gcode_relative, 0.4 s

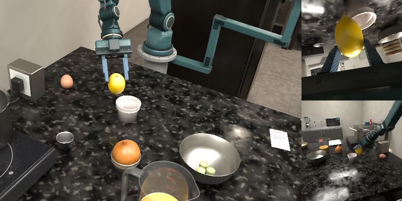R 492 60 127, 57 49 -66, -59 80 9, 50. Camera 1305 481 672, -78 -29 -56, -41 90 12

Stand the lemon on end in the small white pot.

G91 G1 X2.3 Y25.4 Z16.3 A7.6 B-13.6 C3.0 S41.0
